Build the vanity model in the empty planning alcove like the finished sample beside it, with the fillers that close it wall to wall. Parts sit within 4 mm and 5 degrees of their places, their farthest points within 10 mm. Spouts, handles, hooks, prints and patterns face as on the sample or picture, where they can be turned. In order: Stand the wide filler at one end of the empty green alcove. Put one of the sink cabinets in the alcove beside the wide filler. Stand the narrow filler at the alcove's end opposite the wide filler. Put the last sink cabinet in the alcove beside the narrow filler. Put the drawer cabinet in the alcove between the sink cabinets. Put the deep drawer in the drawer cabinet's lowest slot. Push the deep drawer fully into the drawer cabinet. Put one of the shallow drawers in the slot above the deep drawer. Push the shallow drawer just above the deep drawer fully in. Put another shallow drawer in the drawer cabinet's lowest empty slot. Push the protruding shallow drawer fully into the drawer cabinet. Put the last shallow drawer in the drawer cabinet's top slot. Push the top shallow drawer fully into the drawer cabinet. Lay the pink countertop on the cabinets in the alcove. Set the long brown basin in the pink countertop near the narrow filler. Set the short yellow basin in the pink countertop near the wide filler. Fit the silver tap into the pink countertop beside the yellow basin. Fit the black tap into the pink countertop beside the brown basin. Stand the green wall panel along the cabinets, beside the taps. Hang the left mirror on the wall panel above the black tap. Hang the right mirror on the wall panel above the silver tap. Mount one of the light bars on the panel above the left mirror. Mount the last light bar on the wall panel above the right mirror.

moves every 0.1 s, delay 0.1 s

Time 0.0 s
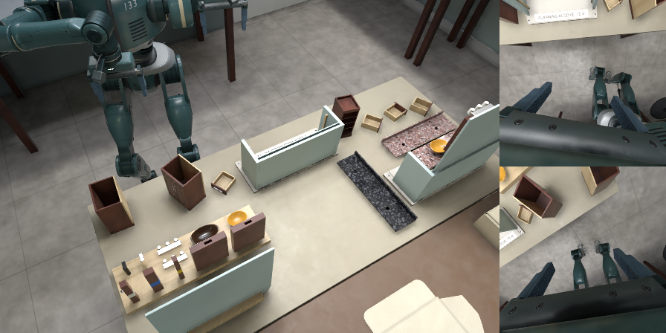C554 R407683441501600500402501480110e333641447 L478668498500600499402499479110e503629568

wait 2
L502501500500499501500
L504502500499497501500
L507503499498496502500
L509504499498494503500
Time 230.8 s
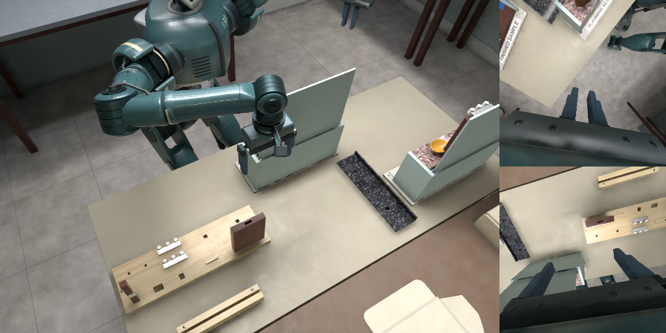C554 R507683380501600500412501452110e433633378 L576671510501600501419500558018e553647575

R484554477e483523489
R484553478
R485551479
R487544482
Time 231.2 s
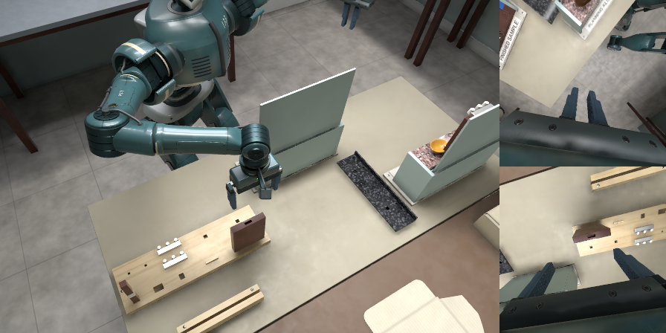C554 R500706370501600500412501452110e426644372 L576671510501600501419500558018e553647575

R490531486
R494518492
R498508497
hold
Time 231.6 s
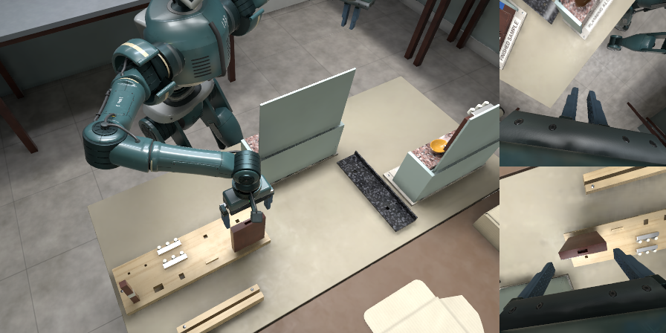C554 R497719365501600500412501452110e423651370 L576671510501600501419500558018e553647575

R500500500
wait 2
R500506499
R501513498
R501518498
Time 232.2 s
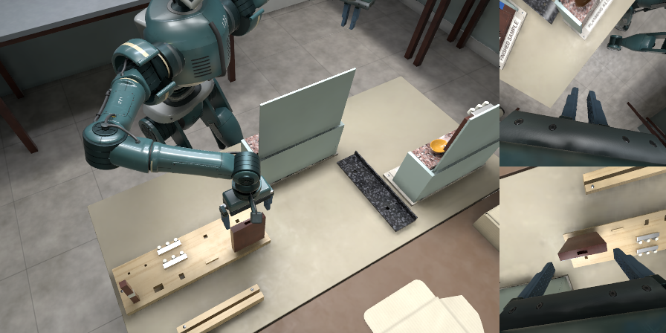C554 R497720365501600500412501452110e423651370 L576671510501600501419500558018e553647575

R500519499
R500518500e504504499
R500515500e504501500
R500509500
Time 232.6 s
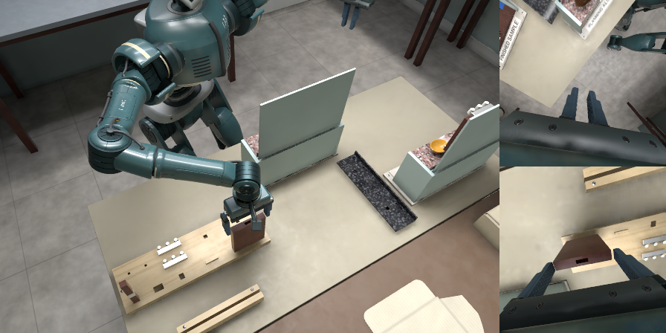C554 R497728364501600500412501452110e424654370 L576671510501600501419500558018e553647575

R500503500500500500486
hold
hold
hold
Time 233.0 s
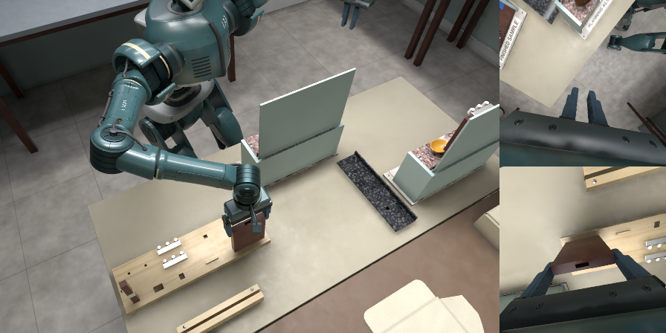C554 R497730364501600500412501452102e425654370 L576671510501600501419500558018e553647575

R500498500
R499492500500500500493
R498485503500500500504
R491483515
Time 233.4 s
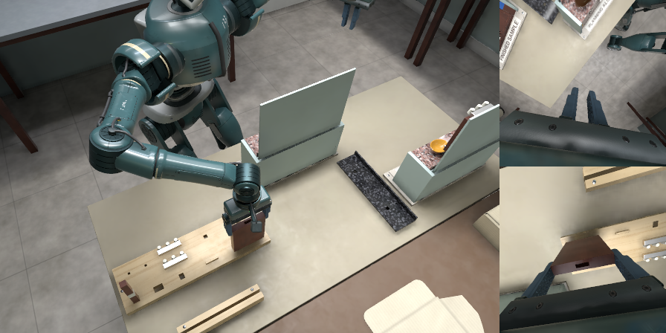C554 R497728365501600500412501452102e424654370 L576671509501600501419500558018e553647575

R483484529
R476482541
R472479548
R470478552e475495504
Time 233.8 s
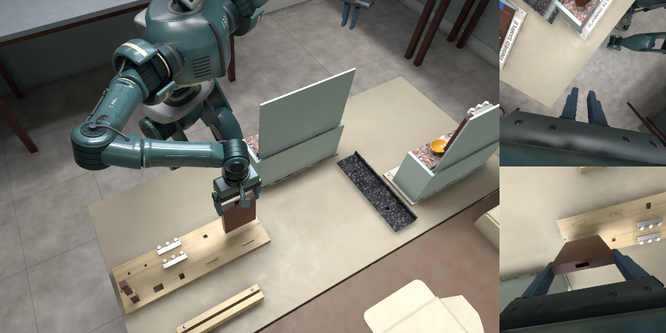C554 R489720378501600499412501452102e416651370 L576671510501600501419500558018e553647575

R470478553501500501500e480492505
R474476553e488489505
R479473554
R487468554
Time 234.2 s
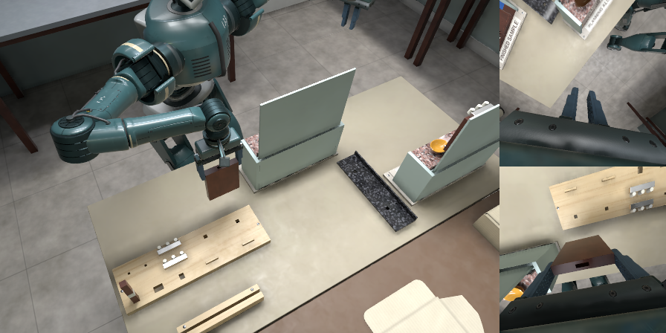C554 R477710401501600500412501452102e408648372 L576671510501600501419500558018e553647575

R496465552
R506461549e530462512
R516459546e536458517
R528458538e541461520
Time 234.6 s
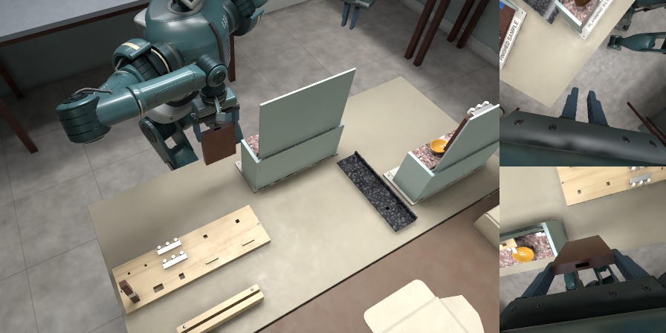C554 R476694422501600500412500452102e415636375 L576671509501600501419500558018e553647575

R539459529e543468522
R549463517e543476521
R554468507e541484520
R557471500e540490519
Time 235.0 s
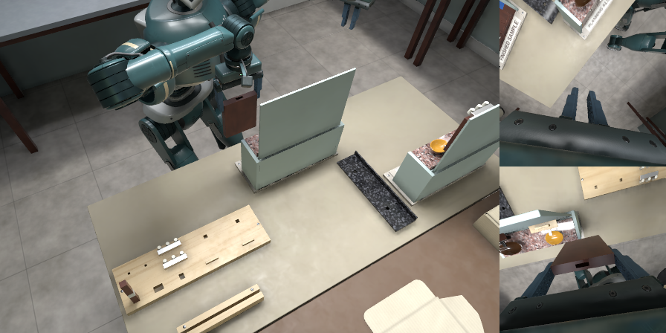C554 R493678433500600501412500452102e433622385 L576671510501600501419500558018e553647575

R556475496e538494519
R547485494e532498515
R535496492e524502510
R521507491e513505503
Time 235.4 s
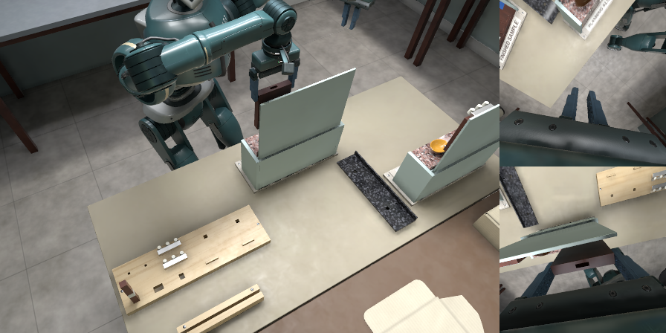C554 R515669432500600501412500452102e449619393 L576671510501600501419500558018e553647575

R509513492
R503510496
R501504498
hold
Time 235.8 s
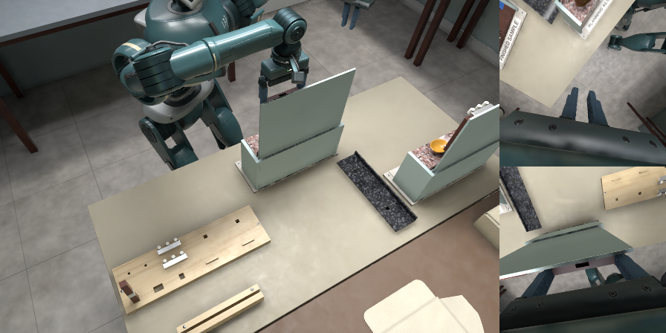C554 R519673429501600501412501452102e453622393 L576671509501600501419500558018e553647575

R500500500
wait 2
R500501500
R500503500
R500504500500500499500
R500504500
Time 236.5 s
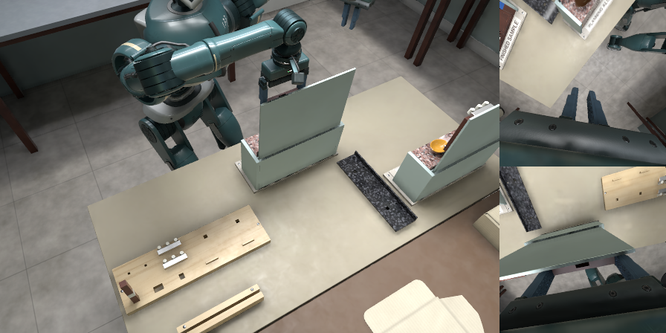C554 R519674429500600501412501452102e453622393 L576671510501600501419500558018e553647575

R500504500
R501504500
R500505500
R500505500
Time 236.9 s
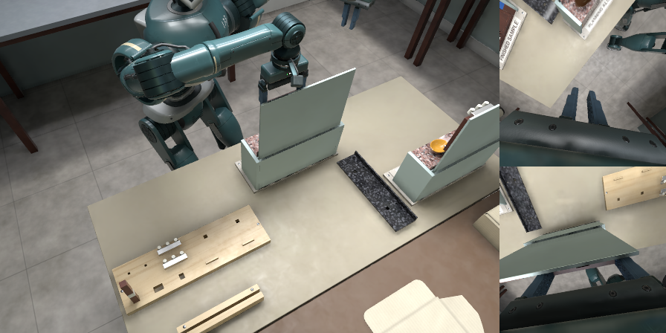C554 R519676429501600501412502452102e453623392 L576671510501600501419500558018e553647575

R500504500
R500504500
hold
R500502500
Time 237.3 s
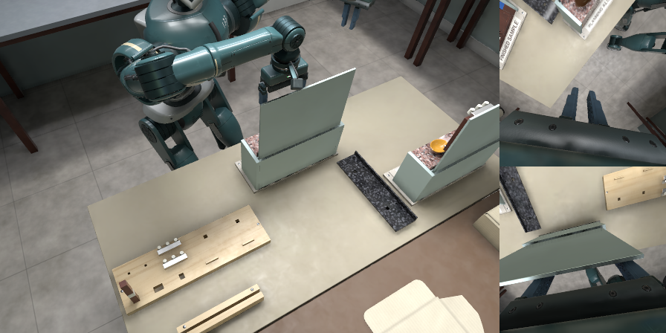C554 R519678429501600501412502452102e453623392 L576671510501600501419500558018e553647575

hold
hold
R500500500
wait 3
R500500500500500500510
hold
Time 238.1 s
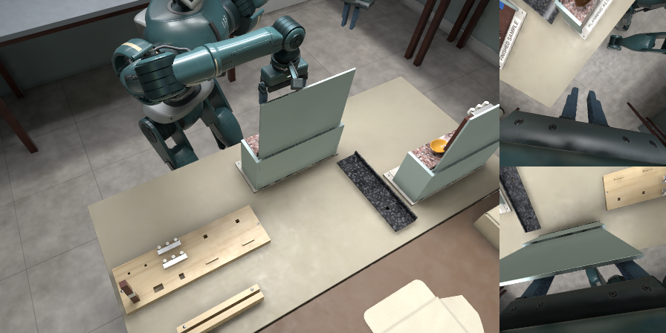C554 R519678429501600501412501452102e454623392 L576671510501600501419500558018e553647575

hold
hold
R500497500
R500488500
R499478498
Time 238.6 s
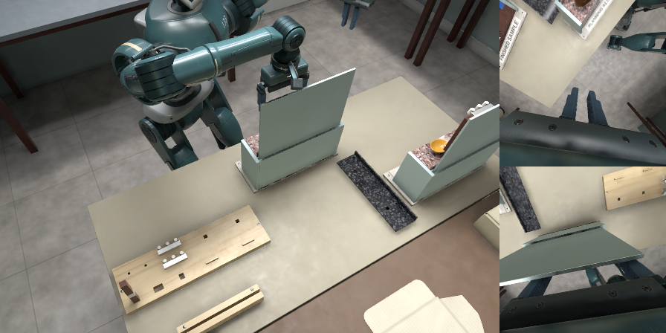C554 R519677429501600501412501452110e454623392 L576671510501600501419500558018e553647575

R497471493
R495466484500500500478
R492461472e484492499
R488459462e480493497
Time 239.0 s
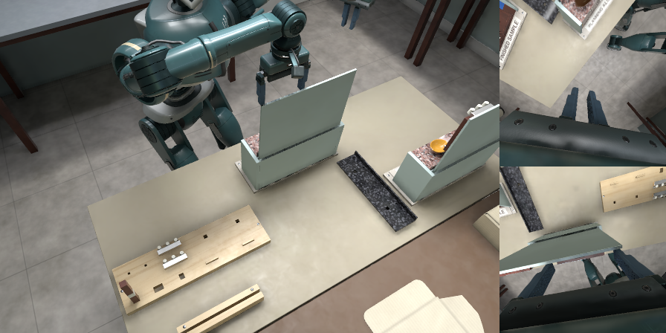C554 R518666426501600501413501452106e451621393 L576671510501600501419500558018e553647575

R484460458e480495495
R480463456e479496495
R474469455e473493497
R467477455e466491499
